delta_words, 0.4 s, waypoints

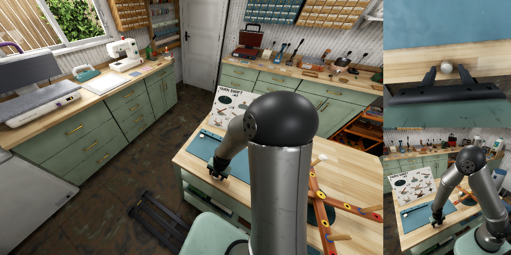R 137 703 292, 0 100 0, 85 0 -52, 55. Base. Camera 727, 0 73 69, 100 0 0

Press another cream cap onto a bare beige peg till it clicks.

R down 9 tipaway 0 B500499500
